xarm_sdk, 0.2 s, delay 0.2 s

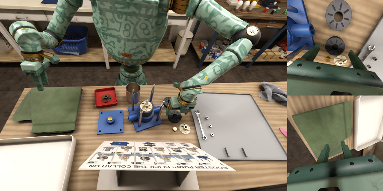R 445 -315 172, 34 -2 -94, 91 25 33, 38. L 402 322 54, -1 0 -100, -24 97 0, 92. Base. Camera 770 148 660, -59 -2 -81, -14 99 8
right.set_servo_cartesian([445.1, -315.5, 171.9, 160.9, 6.0, 103.0])
right.set_gripper_position(294)
left.set_servo_cartesian([402.1, 321.8, 54.2, -180.0, -0.6, -166.3])
left.set_gripper_position(712)
base.move(0.0, 0.0, 0.0)

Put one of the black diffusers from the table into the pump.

right.set_servo_cartesian([445.3, -315.4, 171.7, 160.9, 6.0, 103.0])
left.set_servo_cartesian([402.8, 321.6, 18.1, -180.3, -0.2, -166.2])
